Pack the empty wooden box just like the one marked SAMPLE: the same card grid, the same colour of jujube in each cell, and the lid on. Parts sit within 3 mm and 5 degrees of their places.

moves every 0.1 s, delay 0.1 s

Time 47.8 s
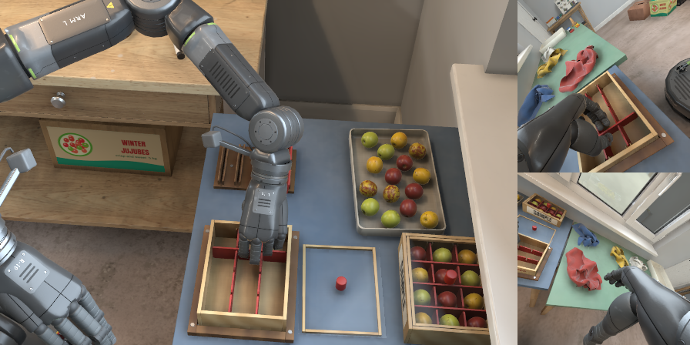C549 R445691356500600500590500456096t515488623i521606624m504606625r487607622l472604602e392653294 L500744423492599507511494599011t514467624i521441624m504442622r490460566l479461560e458670496

L499485511500488499500
L500488517500484499500
L500492521499482499500
L500494522499481499500
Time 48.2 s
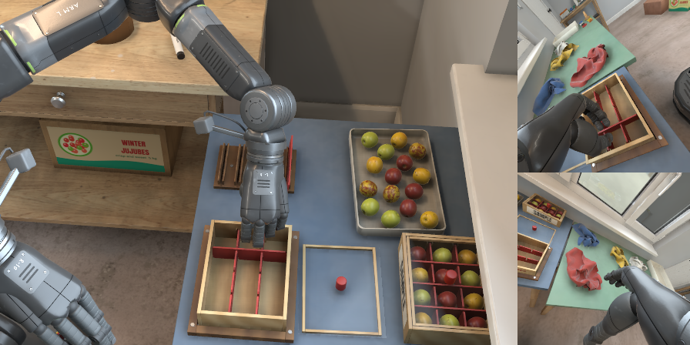C549 R445691356500600500590500456096t515488623i521606624m504606625r487607622l472604602e392653294 L500738428492600505492494600011t514467624i521441624m504442622r490460566l479461560e452667504

L500496523500481499500
L499496523500481499500
L499497522500481499500
L500498523500481498500
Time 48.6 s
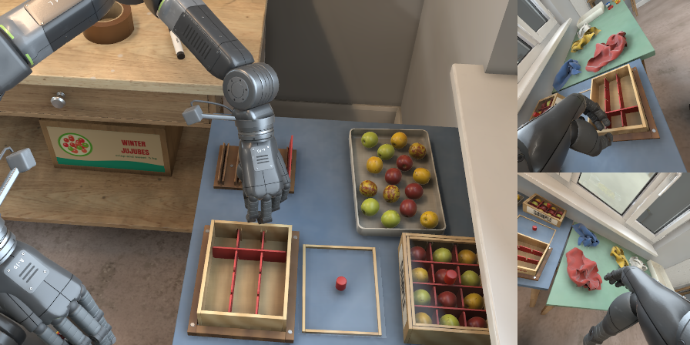C549 R445691356500600500590500456096t515488623i521606624m504606625r487607622l472604602e392653294 L501737438492600502464496593011t514467624i521441624m504442622r490460566l479461560e444665514

L500498523500482498500
L499498523500482499500
L499498523501481499500
L500499523501481499500
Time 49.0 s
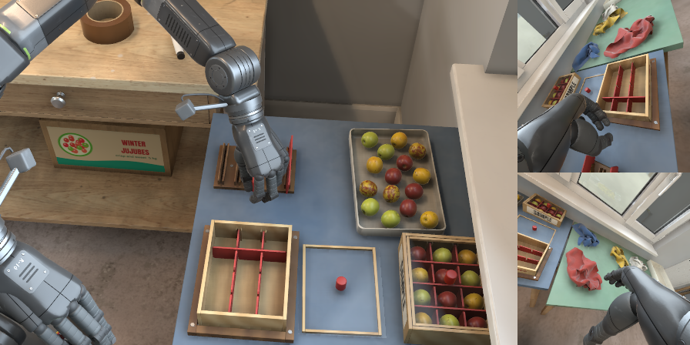C549 R445691356500600500590500456096t515488623i521606624m504606625r487607622l472604602e392653294 L501737449494600500440497580011t514467624i521441624m504442622r490460566l479461560e436666521

L500499522501482499500
L500499522501481499500
L499499522501481499500
L499499523500481499500
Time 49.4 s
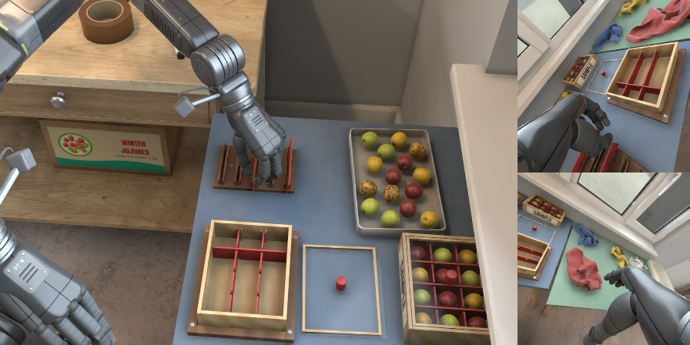C549 R445691356500600500590500456096t515488623i521606624m504606625r487607622l472604602e392653294 L502737457496600499422497563011t514467624i521441624m504442622r490460566l479461560e430669526

L500500523501481499500
L500501522501481499500
L500502522501481499500
L499503522501482499500
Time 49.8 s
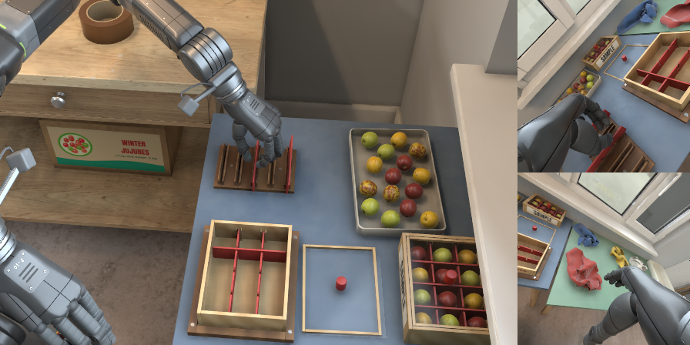C549 R445691356500600500590500456096t515488623i521606624m504606625r487607622l472604602e392653294 L502738468498600499406499534011t514467624i521441624m504442622r490460566l479461560e423680532

L499504519502483499500
L499507516502485499500
L499510509501490499500
L499513504501494500500
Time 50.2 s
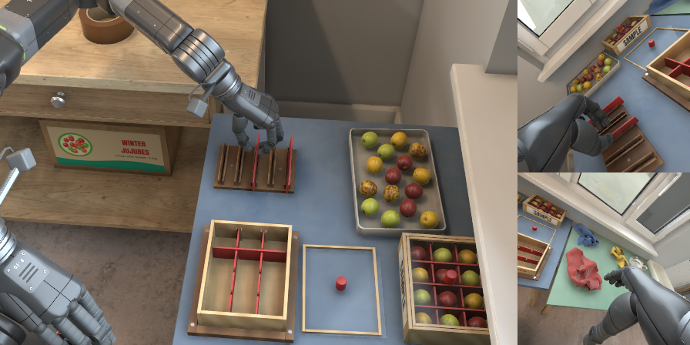C549 R445691356500600500590500456096t515488623i521606624m504606625r487607622l472604602e392653294 L502741476500600500401500511011t514467624i521441624m504442622r490460566l479461560e420685533

L499515501501497500500
L499515500
L499509499
hold
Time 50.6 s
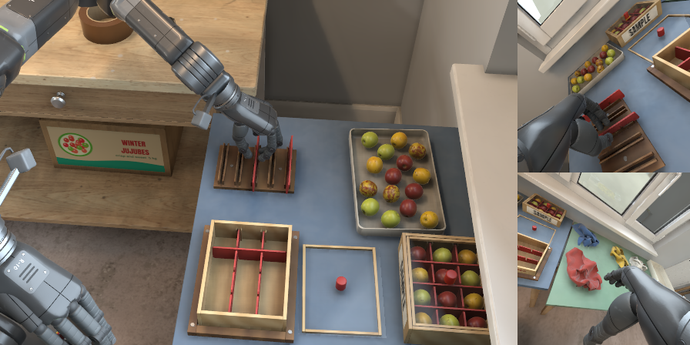C549 R445691356500600500590500456096t515488623i521606624m504606625r487607622l472604602e392653294 L502747477499600501400499507011t514467624i521441624m504442622r490460566l479461560e422682532

hold
hold
Lt500497500i500503499m500502499
hold
Lt500497500m500502499
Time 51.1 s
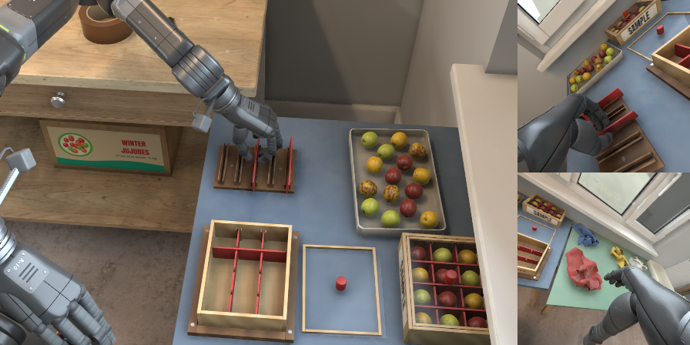C549 R445691356500600500590500456096t515488623i521606624m504606625r487607622l472604602e392653294 L502748477500600501400499508007t515465624i521444623m504443622r490460566l479461560e422682532

Lt500496500i500502500m500502500
Lt500496500m500502500
Lt501495499i500502500m500502500
Lt501494498i500503499m500503499
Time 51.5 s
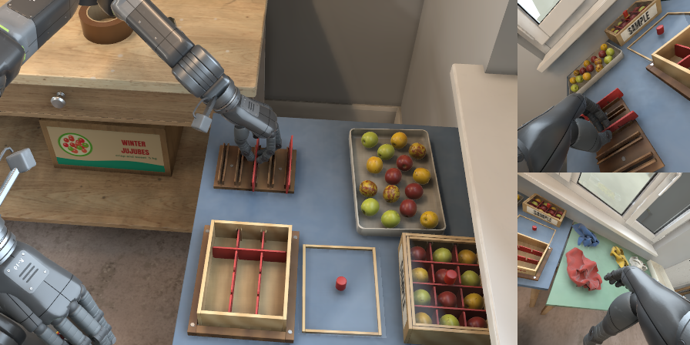C549 R445691356500600500590500456096t515488623i521606624m504606625r487607622l472604602e392653294 L502748477500600500400499508002t515461624i521445623m504445622r490460566l479461560e422682532

Lt501493498
Lt501493498i500503499
Lm501503499
Lm501503498
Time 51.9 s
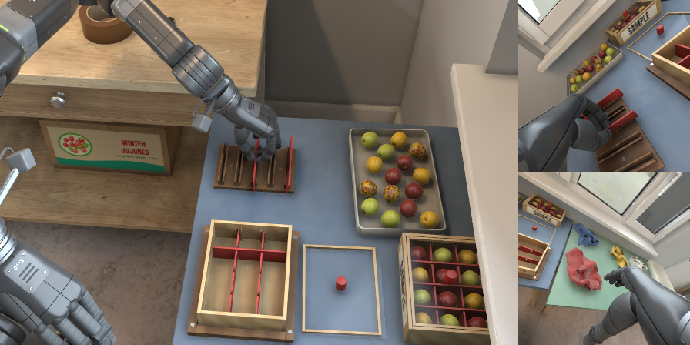C549 R445691356500600500590500456096t515488623i521606624m504606625r487607622l472604602e392653294 L502748477499600500400499508000t515460624i521446623m504446622r490460566l479461560e422682532

hold
L499497500t501493497
L499490500
L499481499
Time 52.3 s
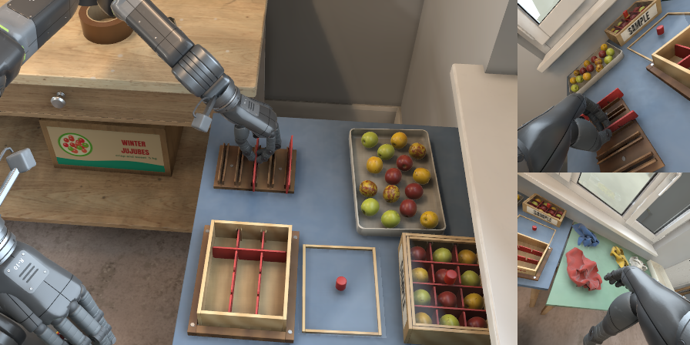C549 R445691356500600500590500456096t515488623i521606624m504606625r487607622l472604602e392653294 L502746477499600501400499508000t515460623i521446623m505446621r490460566l479461560e421683532

L499474499
L499472498500502500500
L499475494500507500500
L498480488500513500500
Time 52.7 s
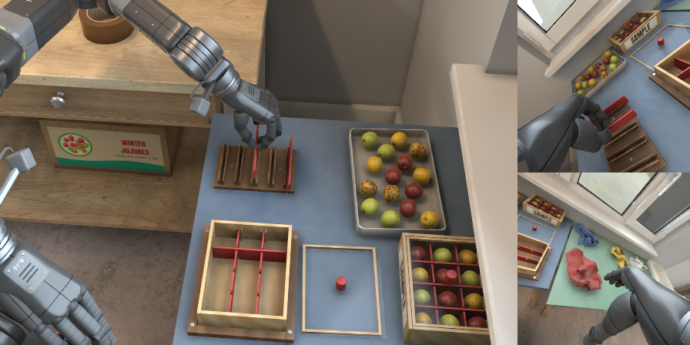C549 R445691356500600500590500456096t515488623i521606624m504606625r487607622l472604602e392653294 L502736476500600500401500512000t515460623i521446623m505446621r490460566l479461560e420684533

L498486480500517500500
L498490475500519500500
L498493472500519500500
L498494471500519500500
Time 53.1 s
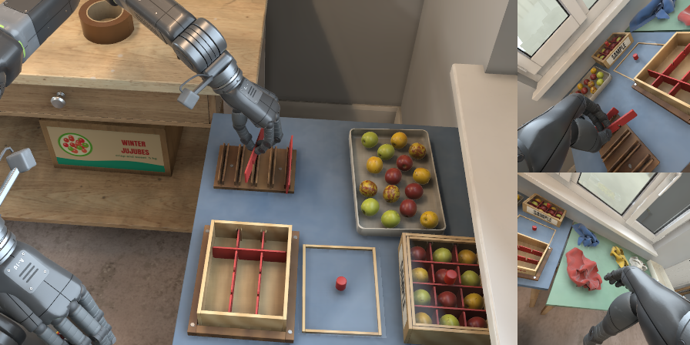C549 R445691356500600500590500456096t515488623i521606624m504606625r487607622l472604602e392653294 L502732466500600501407499538000t515460623i521446623m505446621r490460566l479461560e424675531

L498496471500519500500e514479489
L498497472499519499500e514484488
L497498472499520499500e514484487
L497498472500520500500e516484485
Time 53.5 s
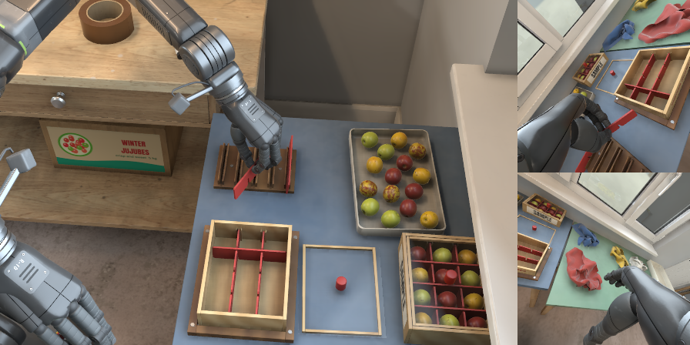C549 R445691356500600500590500456096t515488623i521606624m504606625r487607622l472604602e392653294 L501731454500600501422500563000t515460623i521446623m505446621r490460566l479461560e430666525

L498498471500519500500
L498499471499519500500
L497499472499519500500
L497498472500519499500
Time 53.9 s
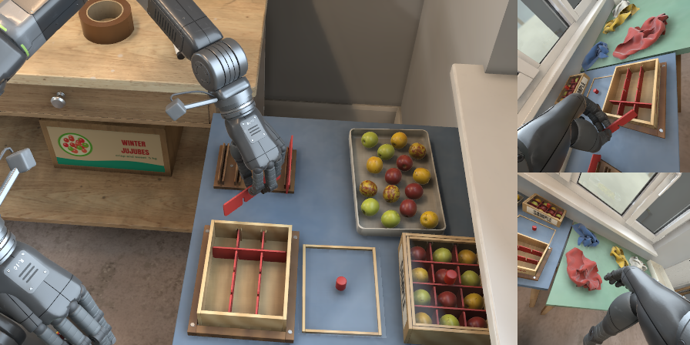C549 R445691356500600500590500456096t515488623i521606624m504606625r487607622l472604602e392653294 L501731442500600501443499582000t515460623i521446623m505446621r490460566l479461560e438661518

L497498472500520499500
L498499472500520500500
L498499472499519500500
L497499472499519500500
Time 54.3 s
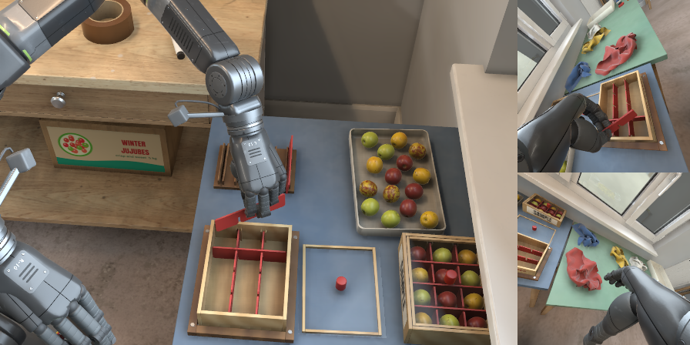C549 R445691356500600500590500456096t515488623i521606624m504606625r487607622l472604602e392653294 L500731429500600501470499595000t515460623i521446623m505446621r490460566l479461560e446662510

L497499472500519499500
L498498472500519499500
L498498473500519500500
L498500475500517500500
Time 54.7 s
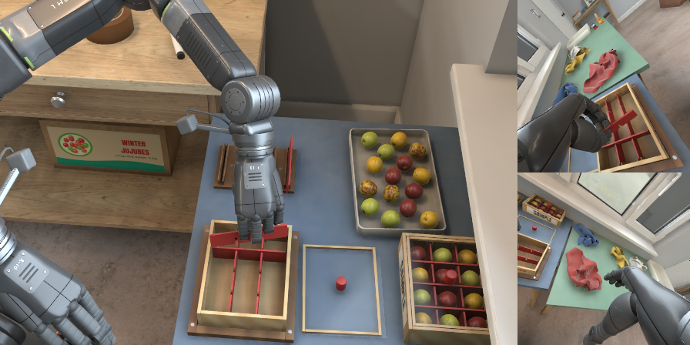C549 R445691356500600500590500456096t515488623i521606624m504606625r487607622l472604602e392653294 L500731418501600501498500600000t515460623i521446623m505446621r490460566l479461560e454663500

L498503481499513500500
L498504488499508500500
L498503495
hold
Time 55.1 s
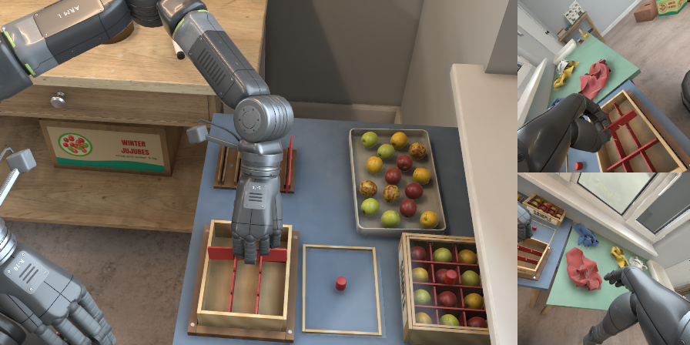C549 R445691356500600500590500456096t515488623i521606624m504606625r487607622l472604602e392653294 L499733412501600500512500599000t515460623i521446623m505446621r490460566l479461560e457665495

hold
hold
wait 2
L499503500502501498500
L498507500503502497500
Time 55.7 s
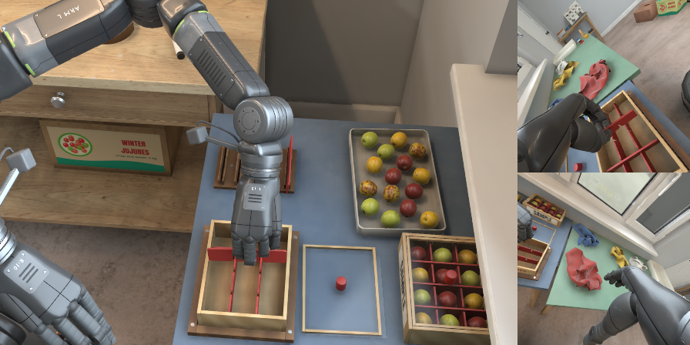C549 R445691356500600500590500456096t515488623i521606624m504606625r487607622l472604602e392653294 L499733412502600501512499599000t515460623i521446623m505446621r490460566l479461560e458665494

L498508499
L498507499501500499500
L498507500501500499500
L497507500
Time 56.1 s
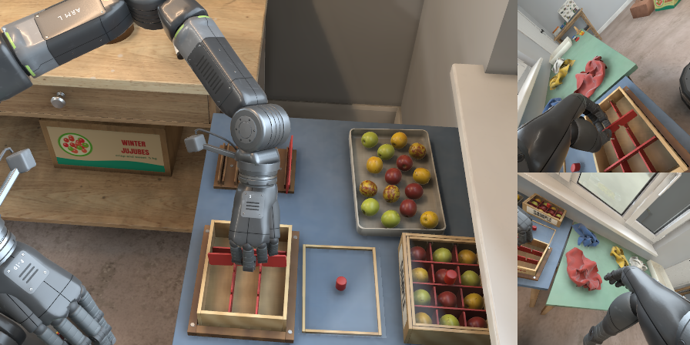C549 R445691356500600500590500456096t515488623i521606624m504606625r487607622l472604602e392653294 L499737412504600503513497599000t515460623i521446623m505446621r490460566l479461560e458666493

L499508500500500502500
L500508500500500504500
L501509500500500505500
L501509499500500504500
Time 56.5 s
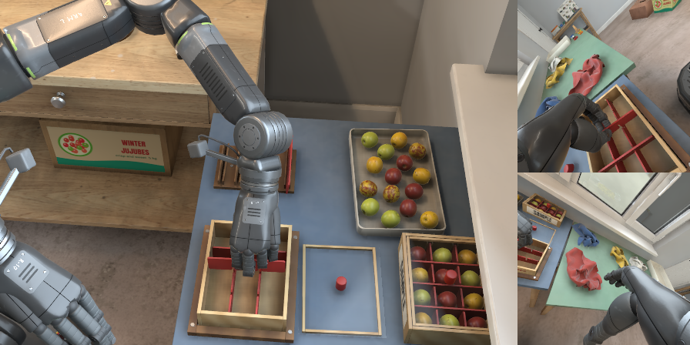C549 R445691356500600500590500456096t515488623i521606624m504606625r487607622l472604602e392653294 L499741412500600503513497599000t515460623i521446623m505446621r490460566l479461560e459668492

L500505499
hold
hold
L499504500
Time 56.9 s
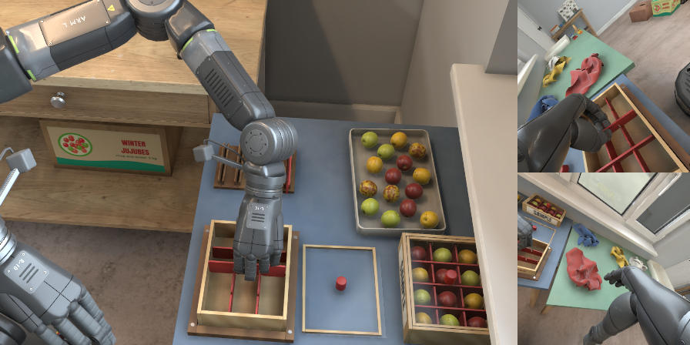C549 R445691356500600500590500456096t515488623i521606624m504606625r487607622l472604602e392653294 L499743412497600503513497599000t515460623i521446623m505446621r490460566l479461560e460670491

L499511500501500501500
L499513500
L499511500500500500500
L499506500
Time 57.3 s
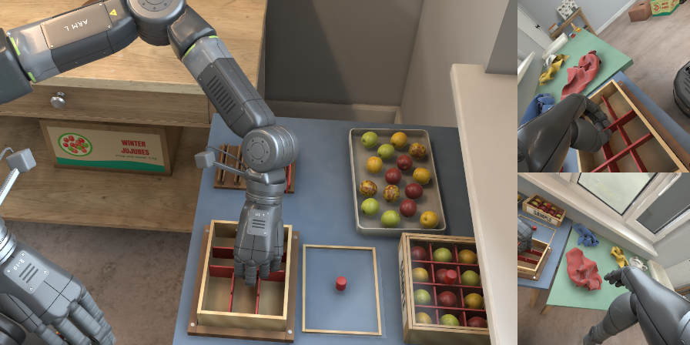C549 R445691356500600500590500456096t515488623i521606624m504606625r487607622l472604602e392653294 L499748412496600504513497599000t515460623i521446623m505446621r490460566l479461560e461672490

hold
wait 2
Lt500502500i500498500m500498500
Lt500501499
Lt500501499
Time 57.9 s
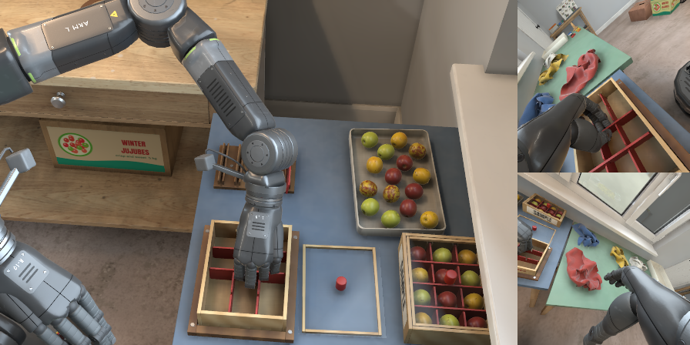C549 R445691356500600500590500456096t515488623i521606624m504606625r487607622l472604602e392653294 L499749412497600503513497599002t515461623i521444623m505445621r490460566l479461560e461673490

Lt500502500i500498500m500498500
Lt500503500
Lt499503501m500497502
Li500497501m500497501
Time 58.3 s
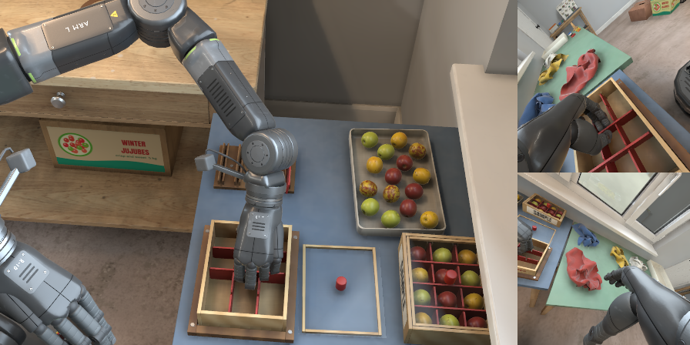C549 R445691356500600500590500456096t515488623i521606624m504606625r487607622l472604602e392653294 L499749412497600503513497599006t515464623i521442623m505443621r490460566l479461560e461673490

Li500499501m499499501
Lt500501501
Lt500502500
Lt500502500
Lt500501500
L499497500
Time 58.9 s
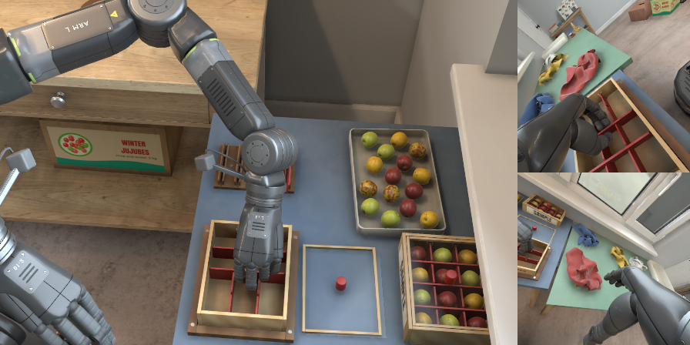C549 R445691356500600500590500456096t515488623i521606624m504606625r487607622l472604602e392653294 L499749412497600503513497599011t515467624i521441624m504441622r490460566l479461560e461673490

L499489500
L499481500
L499478501500497500500
L500479505500492500500
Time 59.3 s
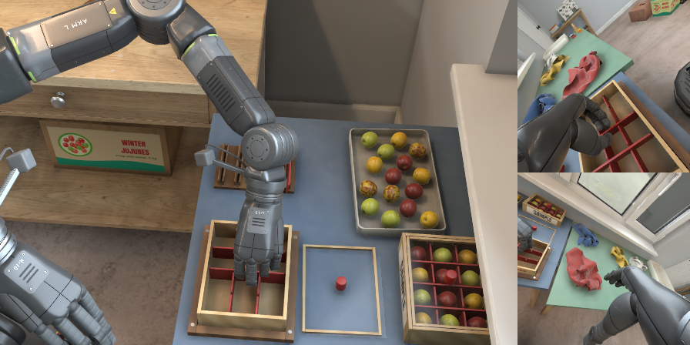C549 R445691356500600500590500456096t515488623i521606624m504606625r487607622l472604602e392653294 L499744412497600503513497599011t514467624i521441624m504441622r490460566l479461560e460670491

L503483513500487500500
L505487520500484500500
L507491525500482500500
L507493526500481499500
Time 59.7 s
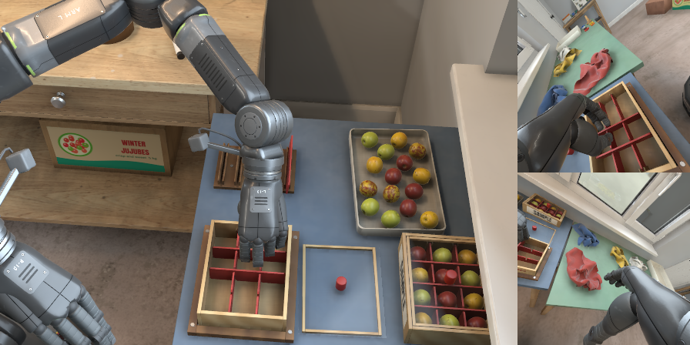C549 R445691356500600500590500456096t515488623i521606624m504606625r487607622l472604602e392653294 L501738417496600503496497600011t514467624i521441624m504441622r490460566l479461560e457666497

L507495527500481499500
L507497527500481499500
L508498527500481500500
L507498527500481500500
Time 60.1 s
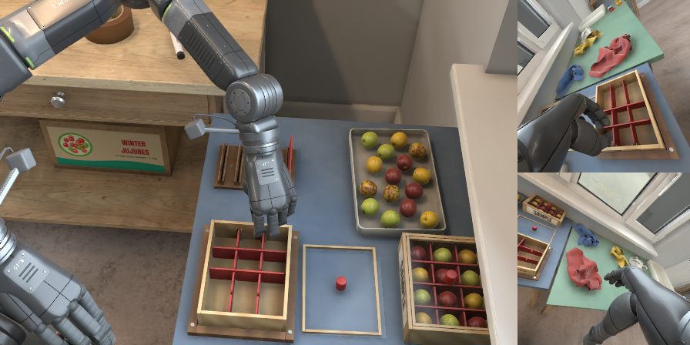C549 R445691356500600500590500456096t515488623i521606624m504606625r487607622l472604602e392653294 L505736430497600501465498594011t514467624i521441624m504441622r490460566l479461560e449663507

L507498527500481499500
L507498527500482499500
L508498527500482499500
L508499527501481499500
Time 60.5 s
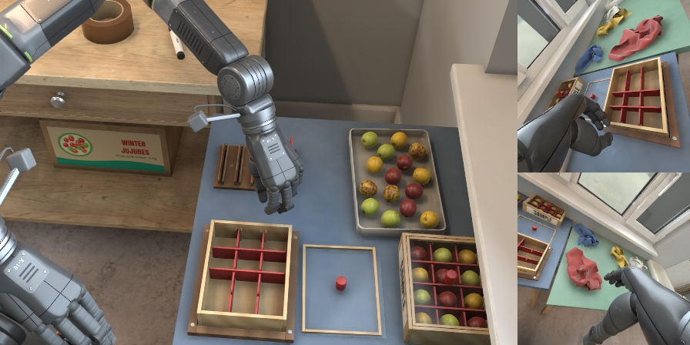C549 R445691356500600500590500456096t515488623i521606624m504606625r487607622l472604602e392653294 L509736442497600499440499580011t514467624i521441624m504441622r490460566l479461560e442661513

L507499526501481499500e491489504
L507498527501481500500e491488503
L507498527501481500500
L507499527501481499500
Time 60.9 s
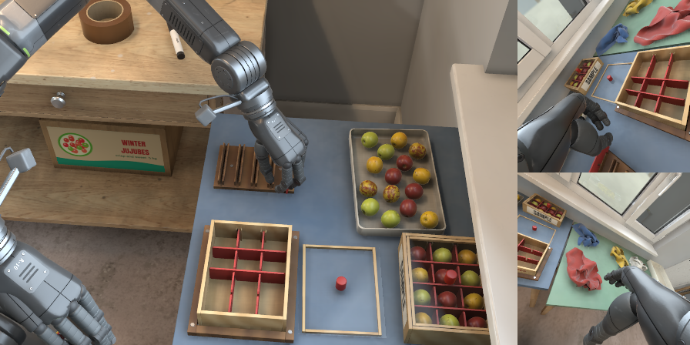C549 R445691356500600500590500456096t515488623i521606624m504606625r487607622l472604602e392653294 L512736454498600499420499560011t514467624i521441624m504441622r490460566l479461560e438657516

L507500527501481499500
L508501527501481499500
L508502526501481499500
L507503525501481500500
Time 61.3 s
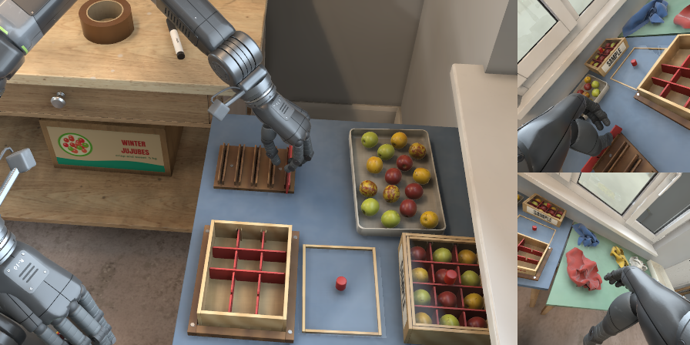C549 R445691356500600500590500456096t515488623i521606624m504606625r487607622l472604602e392653294 L516737466499600499406499535011t514467624i521441624m504441622r490460566l479461560e436653516

L506506523500482500500
L505509519500484499500
L502513512501489499500
L500514504501494500500
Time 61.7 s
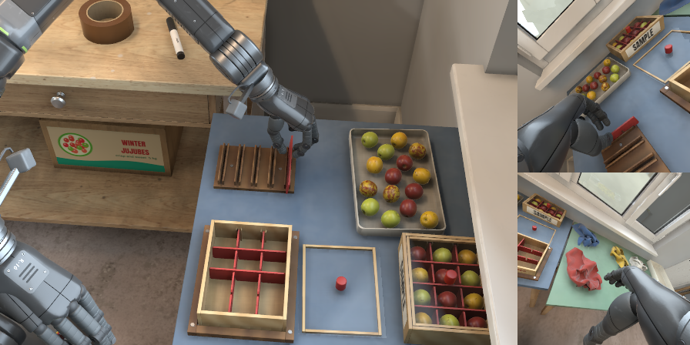C549 R445691356500600500590500456096t515488623i521606624m504606625r487607622l472604602e392653294 L519740474500600499401500513011t514467624i521441624m504441622r490460566l479461560e436653515

L499515500
L499515499500499500500
L499509500
hold
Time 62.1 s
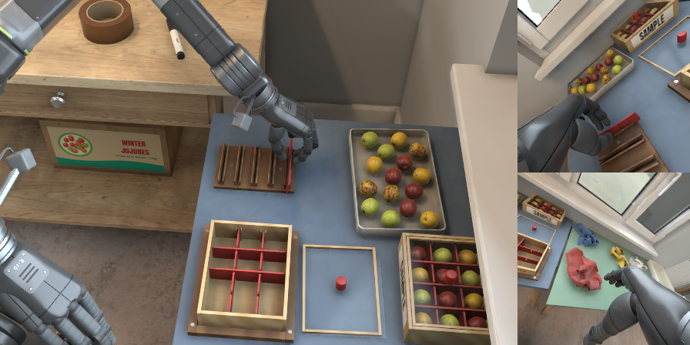C549 R445691356500600500590500456096t515488623i521606624m504606625r487607622l472604602e392653294 L519748476499600500400499507011t514467624i521441624m504441622r490460566l479461560e440656514

hold
hold
Lt500497500i500503499m500502500
hold
Lt500497500i500503499m500502499
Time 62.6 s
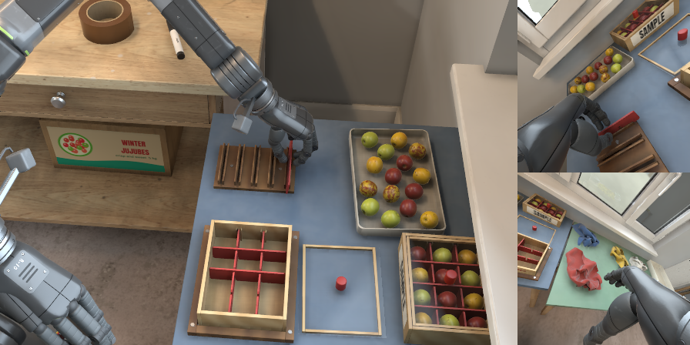C549 R445691356500600500590500456096t515488623i521606624m504606625r487607622l472604602e392653294 L519748476499600500400499507008t515465624i521443624m504442622r490460566l479461560e439656514

Lt500496500i500503499m500503499
Lt500496499
Lt501495499i500502499
Lt501494498i500502499m500502499
